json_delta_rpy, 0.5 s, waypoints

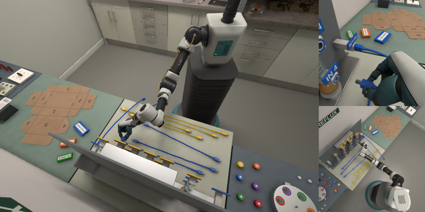R 565 -586 934, 51 -24 -83, -39 -92 2, 3, tips 18 33 124, 16 57 126, 7 45 63, -10 43 56, -22 42 51. Base. Camera 872 -352 1679, -57 -4 -82, -2 100 -4

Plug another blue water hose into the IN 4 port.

{"arm": {"position": {"x": 35.2, "y": -13.1, "z": -8.4}, "rotation": {"roll": 0.5, "pitch": -0.8, "yaw": 0.0}, "grip": 0.00, "thumb": {"thumb_x": -1.1, "thumb_y": 22.0, "thumb_z": -8.0}, "index": {"index_x": 4.0, "index_y": -23.0, "index_z": -10.0}, "middle": {"middle_x": 0.0, "middle_y": 0.0, "middle_z": -1.0}, "ring": {"ring_x": -0.2, "ring_y": 0.3, "ring_z": -0.2}, "little": {"little_x": 0.6, "little_y": -0.8, "little_z": 0.3}}, "base": {"forward": 0.1, "left": 0.2, "turn_left": 0.0}}
